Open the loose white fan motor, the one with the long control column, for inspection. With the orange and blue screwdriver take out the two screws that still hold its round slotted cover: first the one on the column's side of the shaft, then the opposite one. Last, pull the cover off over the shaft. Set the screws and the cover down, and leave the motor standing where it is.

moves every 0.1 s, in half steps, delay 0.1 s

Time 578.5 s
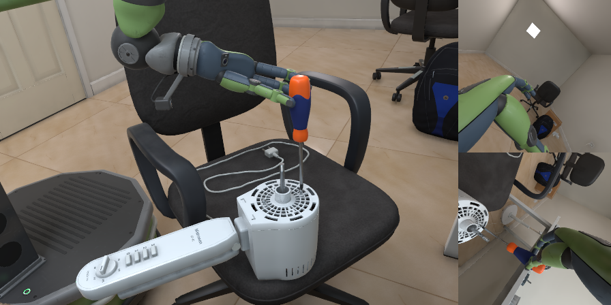C531 R519553378574517434562522575021t525549645i523586645m505582647e483443391 L427491570596527490487512402118t515527641i523390644m506390644e346395570

hold
hold
hold
R496510494498484504500
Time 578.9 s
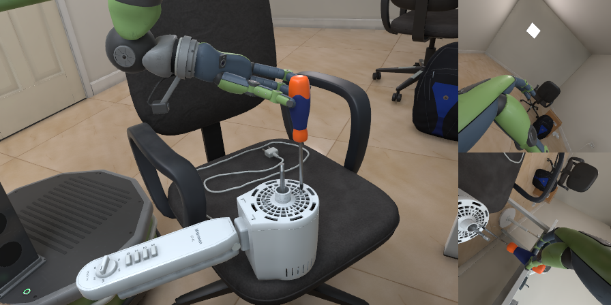C531 R519553378576517437559522578021t525549645i523586645m505582646e482442390 L427491570596527490487512402118t515527641i523390644m506390644e346395570

R495510487498468504500
R495510482498456504500
R496510480498452504500
R497510479498450504500e490510484
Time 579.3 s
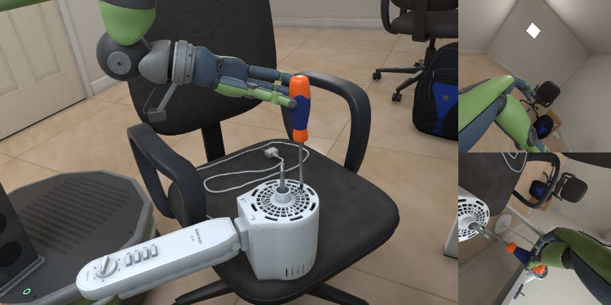C531 R519553377585517450546522586021t525549645i523586645m505582647e482443389 L427491570596527490487512402118t515527641i523390644m506390644e346395570

R499510479498448504500e490512484
R500510478496448505500
R501510480496448505500
R503510481496448503500
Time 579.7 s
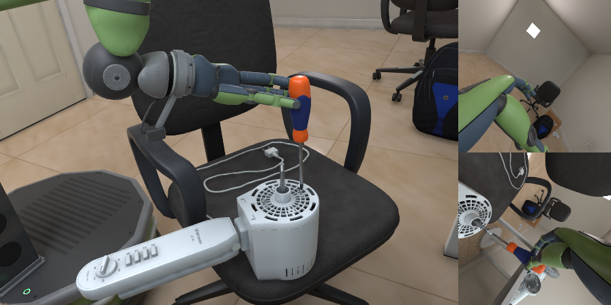C531 R521553376595517475521522595021t525549645i523586645m505582647e480444387 L427491570596527490487512402118t515527641i523390644m506390644e346395570

R504510482498448504500
R505510480496448503500
R506510483496450503500
R508510484496450503500
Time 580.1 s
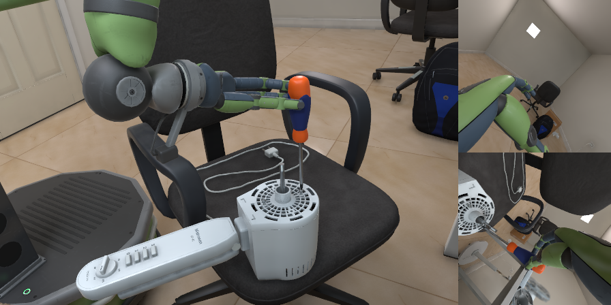C531 R522553374599517503493522597021t525549645i523586645m505582647e479448385 L427491570596527490487512402118t515527641i523390644m506390644e346395570

R510510485496450503500
R509510487496452503500
R508510488495458502500
R504510493495472502500
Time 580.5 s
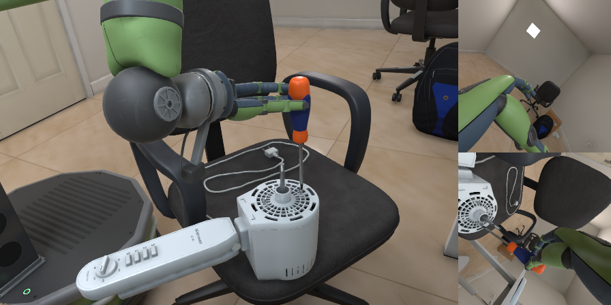C531 R524553374594517529468522592021t525549645i523587645m505582647e479454384 L427491570596527490487512402118t515527641i523390644m506390644e346395570

R502510496495484502500
hold
R497510501
hold
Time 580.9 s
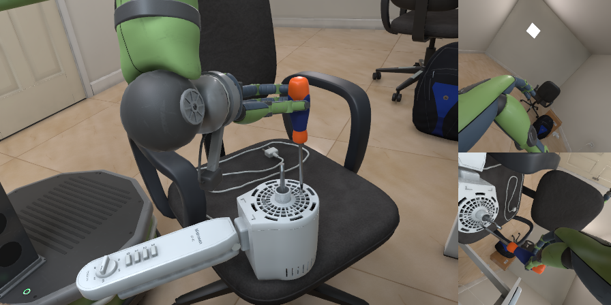C531 R524553373591517538459522588021t525549645i523587645m505582646e479458384 L427491570596527490487512402118t515527641i523390644m506390644e346395570

hold
R501510498497486501500e491512491
R507510495497474501500e482522482
R511510492496462500500e484542483
R512510493496458500500e480548481
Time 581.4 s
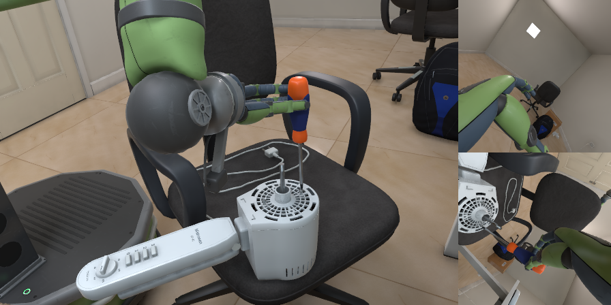C531 R524553374590517541456522587021t525549645i523586645m505582646e478459383 L427491570596527490487512402118t515527641i523390644m506390644e346395570

R512510493496456500500e479558483
R514510494496456500500e479568488
R512510493496456500500e479582492
R512510497496456500500e477590498
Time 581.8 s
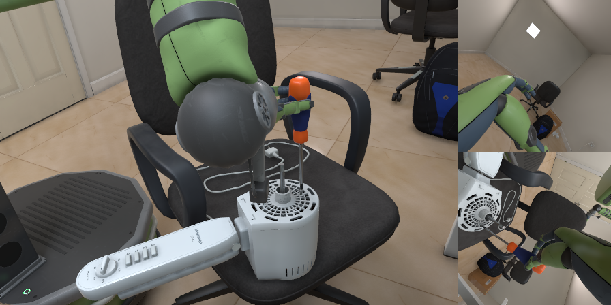C531 R526553374576517562435522573021t525549645i523587645m505582646e474467380 L427491570596527490487512402118t515527641i523390644m506390644e346395570

R510512503498462499500e464590491
R507512504498470499500e454582484
R504512502496480498500e453566477
R503510495494488499500e460550482
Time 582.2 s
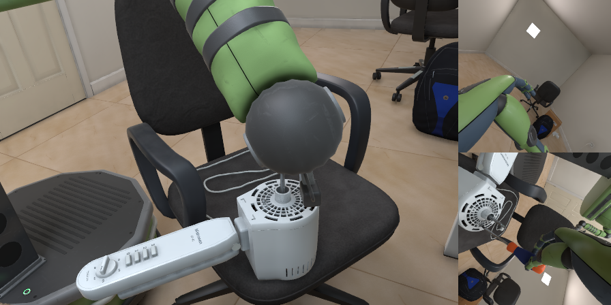C531 R527553374562517577422522559021t525549645i523586645m505582646e469480378 L427491570596527490487512402118t515527641i523390644m506390644e346395570

R500508491
hold
hold
R498510499
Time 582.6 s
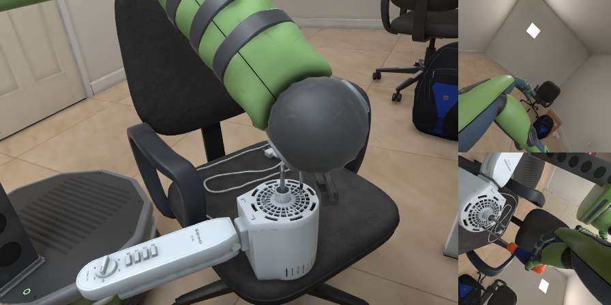C531 R528553374556518581418522552021t525549645i523586645m505582646e464486376 L427491570596527490487512402118t515527641i523390644m506390644e346395570

hold
hold
R499508502496508498500
R496504503496514498500
R496500505496520498500
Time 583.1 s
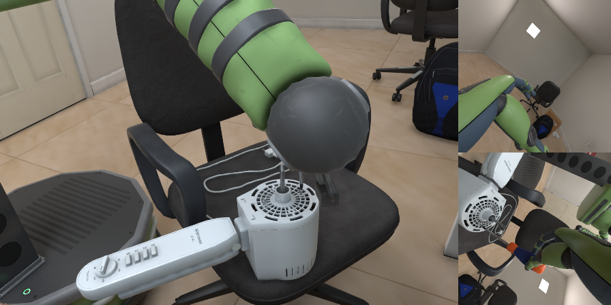C531 R528553374557518580418522553021t525549645i523586645m505582646e464485376 L427491569596527490487512402118t515527641i523390644m506390644e346395570

R492498507496520498500
R493490505
R496484505498510499500
R492482503498522499500
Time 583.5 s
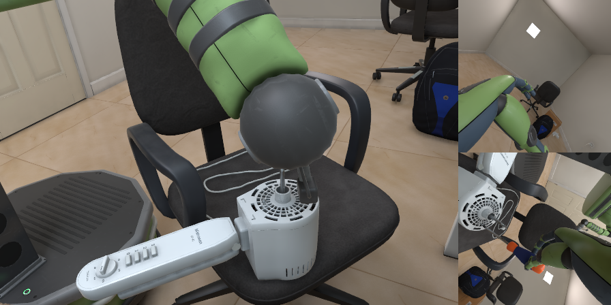C531 R528552374564518575423523560020t526549645i523587645m505582646e465472372 L428491569596527490487512402118t515527641i523390644m506390644e346395570

R486484502498542499500
R479488506500560500500e477384475 Le500500500
R475494510500574500500e489386490
R471498515499584502500e506392510
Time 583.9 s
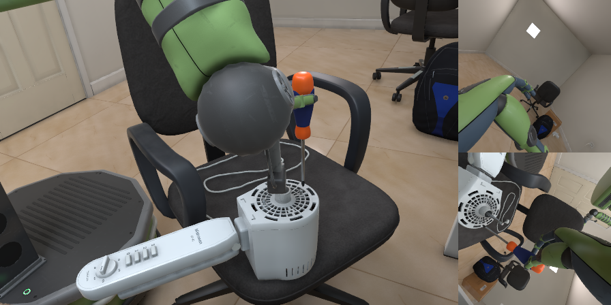C531 R527550374577518561437524574020t527549645i524587645m506582646e462459369 L428491569596527490487512402118t515527641i523390644m506390644e346395570

R470498516499596502500e515400520
R468498520499604502500e504414515
R471498524499608502500
R473500527501608503500
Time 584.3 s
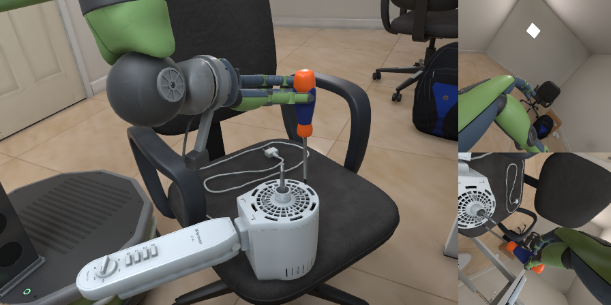C531 R525550374597517517479524595020t527549645i524587645m506582646e463442370 L427491570596527490487512402118t515527641i523390644m506390644e346395570

R478500532501606503500
R482500531501602503500
R486502533501598503500e527516518
R490506531501592503500e549528533
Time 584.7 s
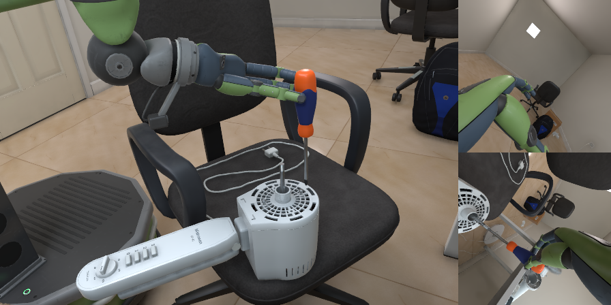C531 R522550376590517460535523591020t527549645i524587645m506582646e462436371 L427491570596527490487512402118t515527641i523390644m506390644e346395570

R492508525502574501500e549534533
R493508514500542500500
R494508504500514500500
R497506496500498500500
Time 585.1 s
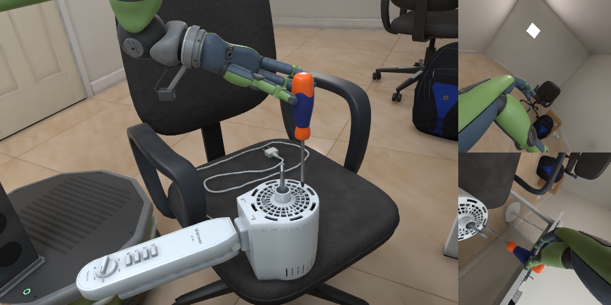C531 R520551378566519427569523568020t527549645i524587645m506582646e468441375 L428491570596527490487512402118t515527641i523390644m506390644e346395570

R498504495500494500500
R499504497
hold
R497502501
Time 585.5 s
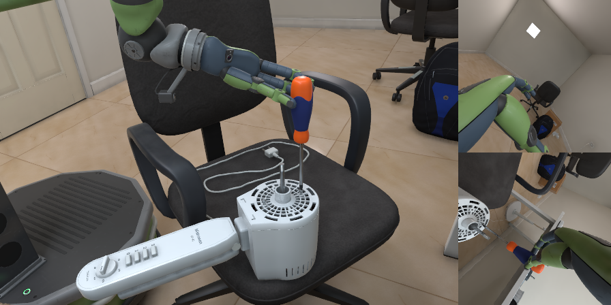C531 R519552378566519427569524569020t527549645i524587645m506582646e469441375 L427491570596527490487512402118t515527641i523390644m506390644e346395570

hold
hold
R498496499
R497492501
R499492502
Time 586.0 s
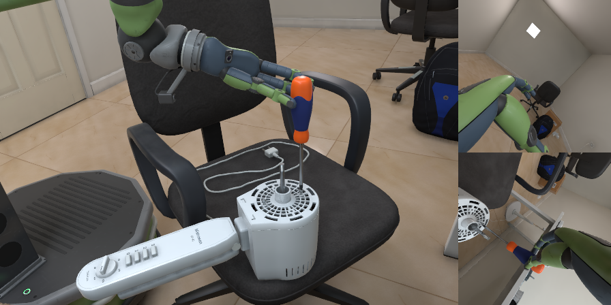C531 R519552378567519428568524569020t527549645i524587645m506582646e469442375 L428491570596527490487512402118t515527641i523390644m506390644e346395570

R500494504
R500498504
hold
R497504501
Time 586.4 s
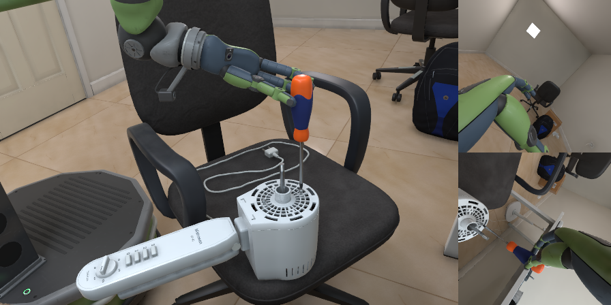C531 R519552378567519428568524569020t527549645i524587645m506582646e469441375 L428491570596527490487512402118t515527641i523390644m506390644e346395570

hold
hold
R497502501
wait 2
R496502498500496500500
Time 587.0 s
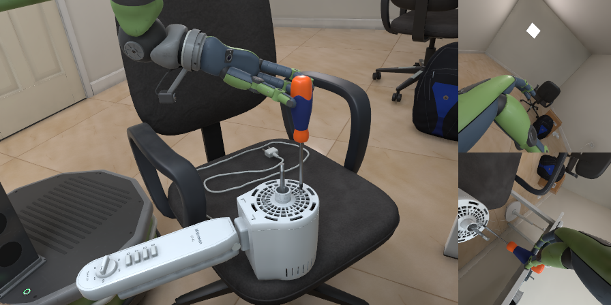C531 R519552378567518428568524569020t527549645i524586645m506582646e469442375 L427491570596527490487512402118t515527641i523390644m506390644e346395570

R495504497500492500500
R494504495500486500500
R494506495499484502500
R492508494499482502500
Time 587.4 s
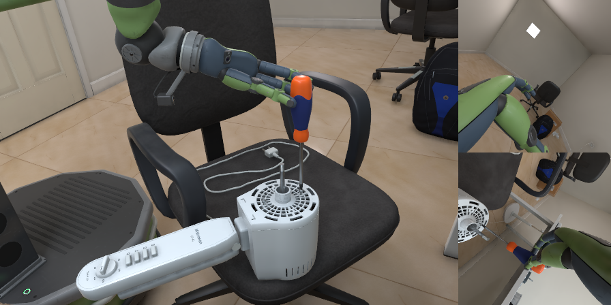C531 R519552378570518431565523572020t527549645i524586645m506582646e469442375 L427491570596527490487512402118t515527641i523390644m506390644e346395570

R492510494499480502500
R490512493499476502500e502500501
R491512491501472503500e509500509
R492512489501466503500e509500509
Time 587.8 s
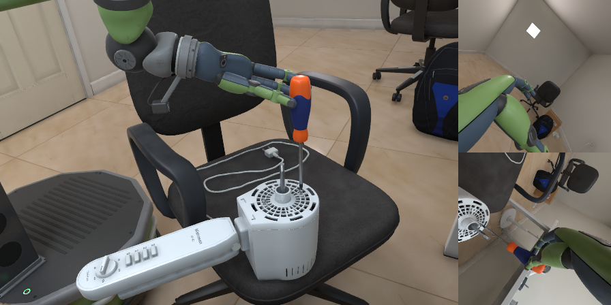C531 R519553378578517439557523579021t526549645i523586645m505582646e468441374 L427491570596527490487512402118t515527641i523390644m506390644e346395570

R495512487500462504500
R496510485498460504500
R497510483498462504500
R495510487498472504500
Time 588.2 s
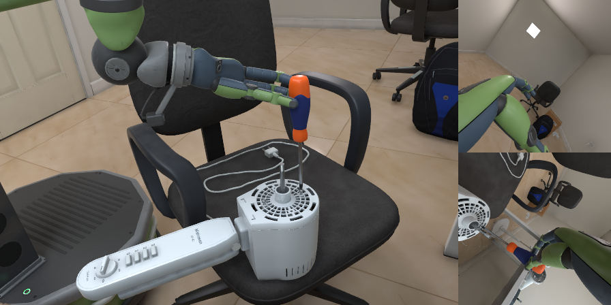C531 R520553377588517456540522589021t525549645i523586645m505582646e469440375 L427491570596527490487512402118t515527641i523390644m506390644e346395570

hold
hold
hold
hold
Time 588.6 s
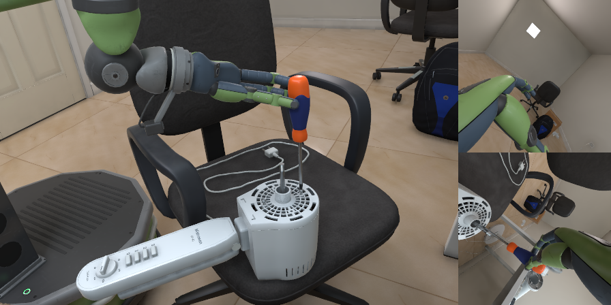C531 R520553376592517465531522592021t525549645i523586645m505582646e468440375 L427491570596527490487512402118t515527641i523390644m506390644e346395570

R498510495498488504500
R499510488498474504500
R501510485496462503500
R502510483496458503500
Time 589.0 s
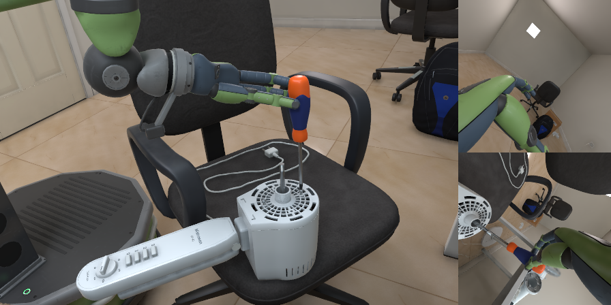C531 R520553376595517472524522595021t525549645i523586645m505582646e468440375 L427491570596527490487512402118t515527641i523390644m506390644e346395570

R502510483496456503500
R503510484496456503500
R503510484496456505500
R505510485496456503500
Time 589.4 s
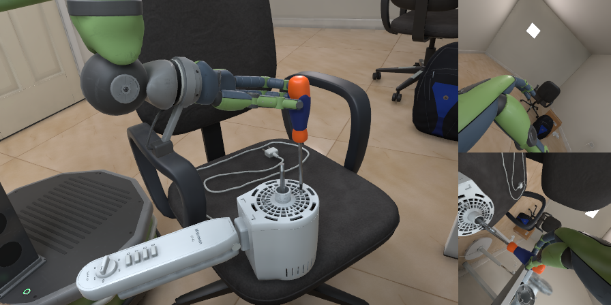C531 R522553375598517495501522597021t525549645i523586645m505582646e468443375 L427491570596527490487512402118t515527641i523390644m506390644e346395570

R507510486496454503500
R507510486496454503500
R509510487496456503500
R508510488496458503500
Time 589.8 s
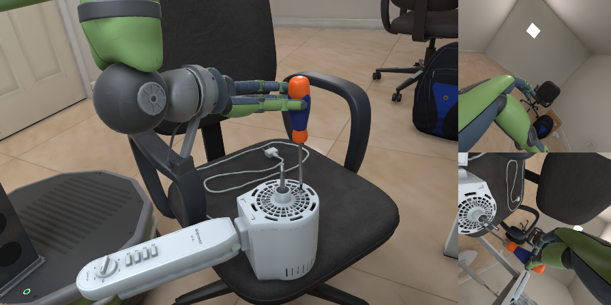C531 R523553374597517520477523595021t525549645i523586645m505582646e470447375 L427491570596527490487512402118t515527641i523390644m506390644e346395570

R504510493496470503500
hold
hold
hold
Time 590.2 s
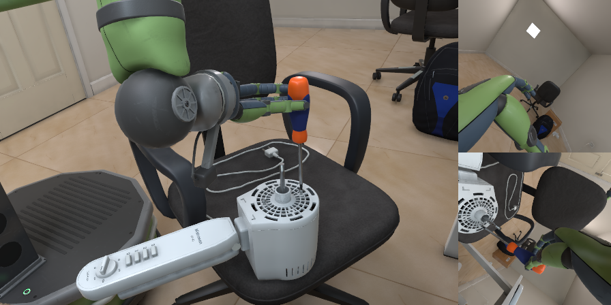C531 R524553374592518534462522590021t525549645i523586645m505582646e470452375 L427491570596527490487512402118t515527641i523390644m506390644e346395570

hold
R501510498496490500500
R504510495496480500500
R508510493496468500500
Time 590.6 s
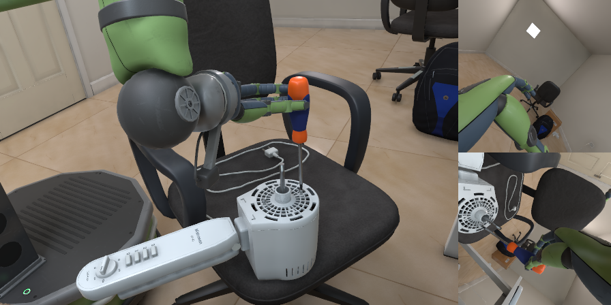C531 R524553374591518537460522589021t525549645i523586645m505582646e471452376 L427491570596527490487512402118t515527641i523390644m506390644e346395570

R510510494497462501500
R510510494497464501500
R509510495496470500500
R504510497496480500500
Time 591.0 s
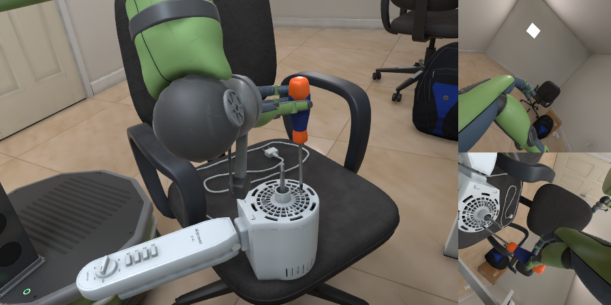C531 R525553373582517554443522579021t525549645i523586645m505582646e471459376 L427491570596527490487512402118t515527641i523390644m506390644e346395570

hold
hold
hold
hold
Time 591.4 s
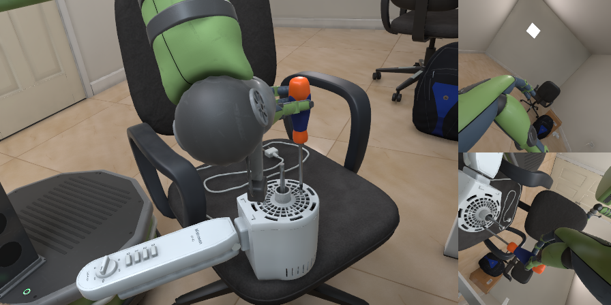C531 R526553374579518559438522575021t525549645i523586645m505582646e472463377 L427491570596527490487512402118t515527641i523390644m506390644e346395570

R503510499496486500500
R508510497496474498500
R512512497496462498500
R512512497497460501500
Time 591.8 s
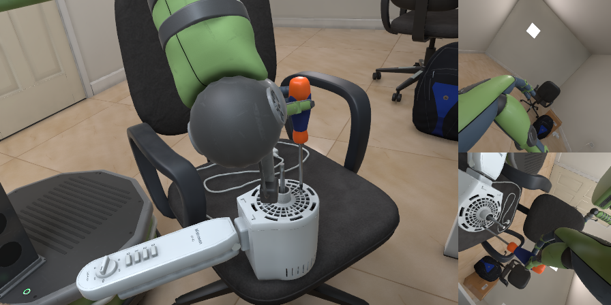C531 R526553374574518565432523570020t526549645i523586645m505582646e472466377 L427491570596527490487512402118t515527641i523390644m506390644e346395570

R507510499496470500500
hold
R499510502496494498500
hold
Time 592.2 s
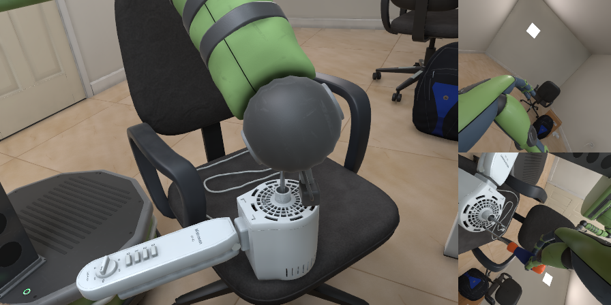C531 R527553374562518576422523558021t525549645i522586645m505582646e470477378 L427491570596527490487512402118t515527641i523390644m506390644e346395570

hold
hold
R499482502
R502452505
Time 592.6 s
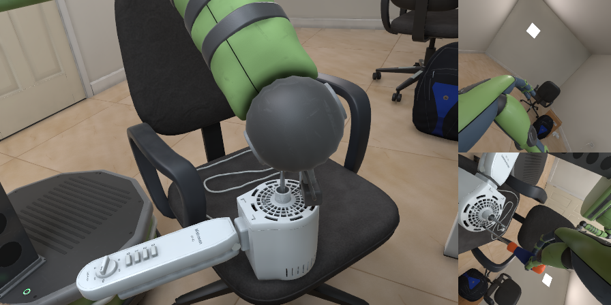C531 R528553374562518576422523558020t526549645i522586645m505582646e470478378 L427491570596527490487512402118t515527641i523390644m506390644e346395570

R511416519e532388507
R521390535496496498500
R520398554488482501500
R515424570479466503500
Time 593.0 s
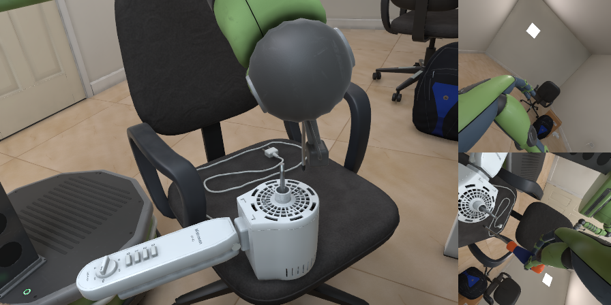C531 R530541377562519576422524558020t527549645i524587645m506582646e474464379 L427491569596527490487512402118t515527641i523390644m506390644e346395570

R502462574471452504500
R493490570467446504500
R484512565464444505500
R483522563464442505500
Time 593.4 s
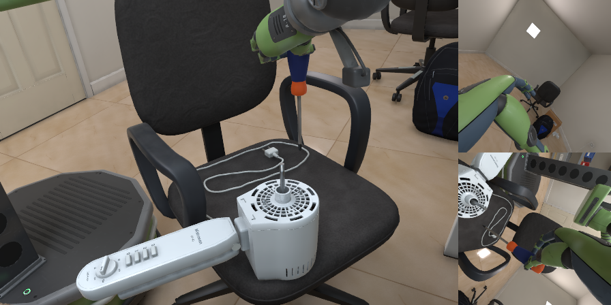C531 R529536389542532585410529533020t527549645i524587645m506582646e483448389 L428491570596527490487512402118t515527641i523390644m506390644e346395570

R480526564463442507500
R480526564464442505500
R479528565464442505500
R481528566464442505500e544474615
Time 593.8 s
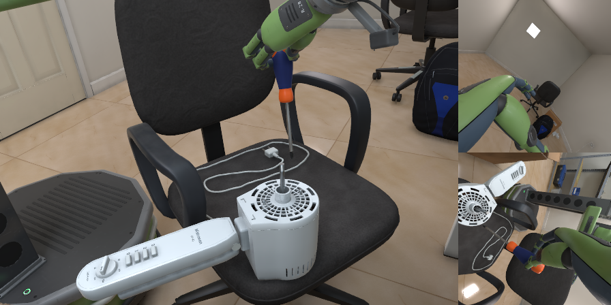C531 R525541399513550586405530497020t527549645i524587645m506582646e490443403 L428491570596527490487512402118t515527641i523390644m506390644e346395570

R481530566462442504500e546482638
R481532566463442502500e544490657
R480534564465442499500e536496669
R479540561468440493500e525500672
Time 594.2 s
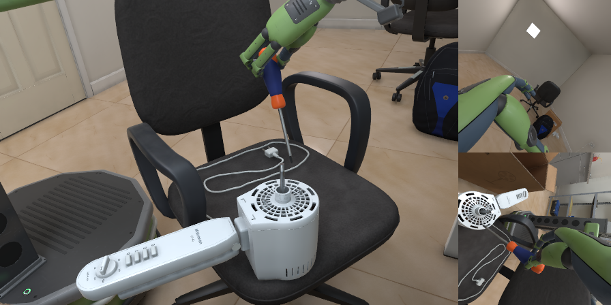C531 R521547408490564576409525467020t527549645i524587645m506582646e497439423 L428491570596527490487512402118t515527641i523390644m506390644e346395570

R479546557469440485500e515502670
R479552552474440481500e504510669
R480558546477442473500e494512662
R481562540482442469500e486520656
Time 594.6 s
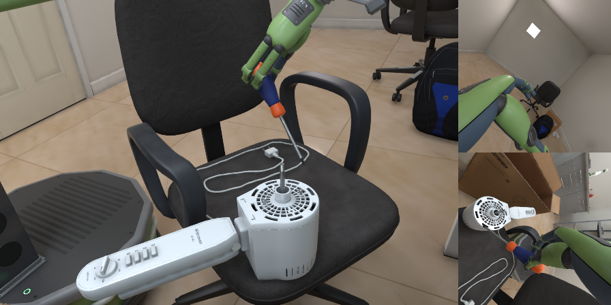C531 R516556417471578555430522432020t527549645i524587645m506582646e501439450 L428491570596527490487512402118t515527641i523390644m506390644e346395570

R482564533484444465500e479522643
R481566531486444464500e473530638
R479568530486444464500e470528621
R480568528487444463500e471516595
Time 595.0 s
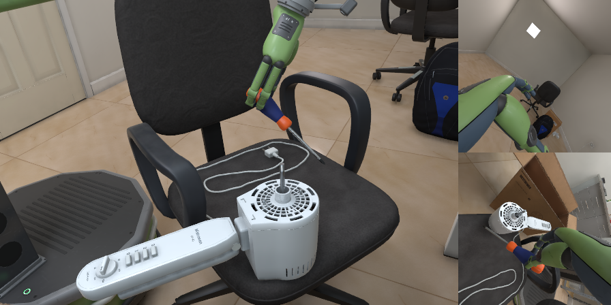C531 R514567422471587540459526413020t527549645i524587645m506582646e498442473 L428491570596527490487512402118t515527641i523390644m506390644e346395570

R480568528487444463500
R478568527487444463500
R477568529487444463500
R475568528487444463500
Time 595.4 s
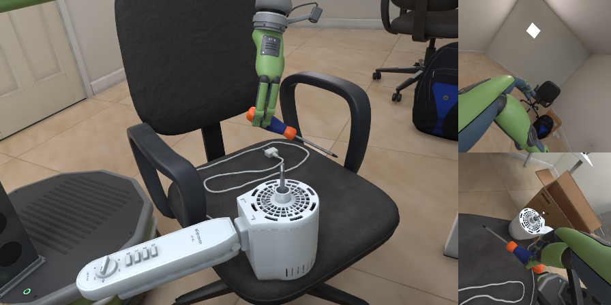C531 R511579426479594526493526404020t527549645i524587645m506582646e494443485 L428491570596527490487512402118t515527641i523390644m506390644e345395570

R476568526487444463500
R477568524487444463500
R480572528488444461500
R481580531488446461500e521580452
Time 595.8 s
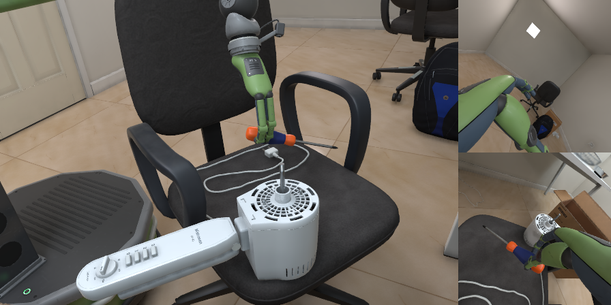C531 R508591429492599515527517405020t527549645i524587645m506582646e496443479 L428491570596527490487512402118t515527641i523390644m506390644e345395570

R482598531492448463500
R482616527493454468500
R487626518496466476500
R490626511
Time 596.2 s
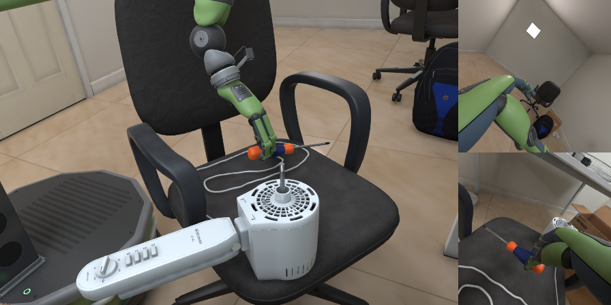C531 R506607433507599509555504416020t527549645i524587645m506582646e499458473 L428491570596527490487512402118t515527641i523390644m506390644e346395570

R494614504e479624497
R497598501500498496500e480598495
R498576499
R498556499
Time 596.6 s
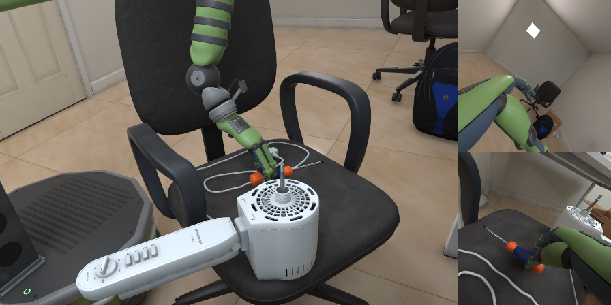C531 R506625434511599509559501419020t527549645i524587645m506582646e496479473 L428491570596527490487512402118t515527641i523390644m506390644e346395570

R497534501
hold
R498504499
hold
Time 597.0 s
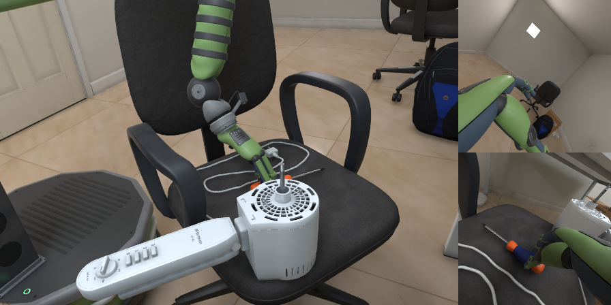C531 R506631434511599509559501419020t527549645i524587645m506582646e494486473 L427491570596527490487512402118t515527641i523390644m506390644e346395570

hold
Rt492478502i500510500m500516500
Rt491468501i500516499m500521499
Rt492468501i500521498m499523500
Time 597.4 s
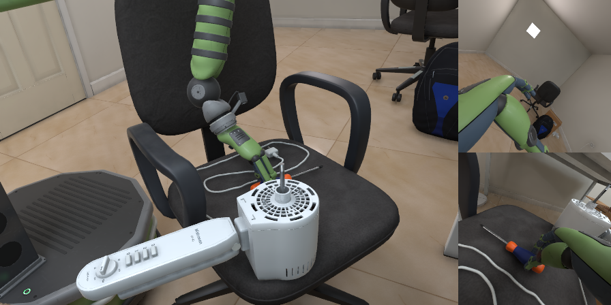C531 R506631434512599509559501419031t524543646i524589645m506588647e494486473 L428491570596527490487512402118t515527641i523390644m506390644e346395570

Ri500508499m500509499
Rt499501500i500495500m500496499
Rt500508500i500491500m501491498
Rt501509500i499493500
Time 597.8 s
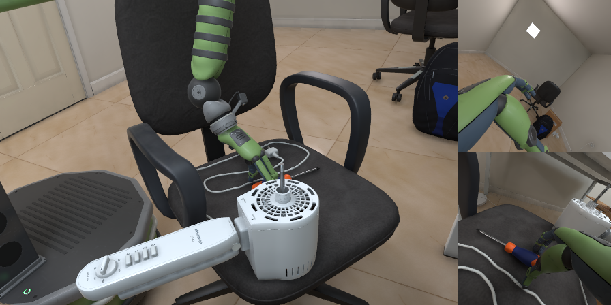C531 R506631434511599509559501419069t518518647i524602644m506602646e494487473 L428491570596527490487512402118t515527641i523390644m506390644e346395570

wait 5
R500498500
hold
hold
R500472500
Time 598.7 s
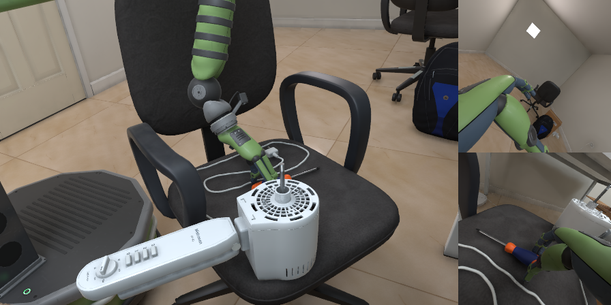C531 R506631434511599509559501419054t519526647i523595644m506596644e494487473 L428491570596527490487512402118t515527641i523390644m506390644e346395570

R498442499
R498408499e521416502
R497388496500504500500
R503380486498514495500
